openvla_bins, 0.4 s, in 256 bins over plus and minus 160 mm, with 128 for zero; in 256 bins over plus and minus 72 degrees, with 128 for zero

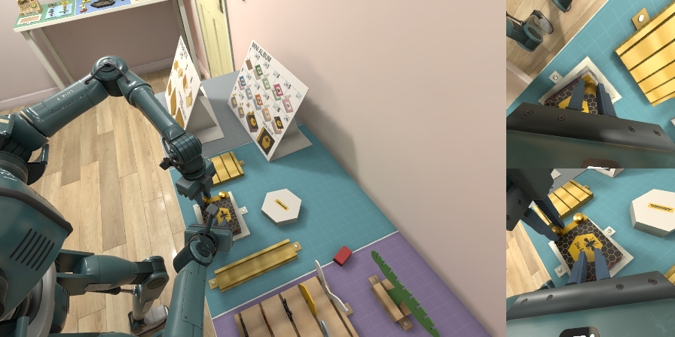R -92 152 755, 14 -16 98, 99 5 -14, 15. L -147 90 812, 7 66 74, 51 -67 54, 22. Base. Camera 711, -7 -66 -75

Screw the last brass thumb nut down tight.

128 128 128 128 128 128 35 128 128 128 128 128 128 76 128 128 128
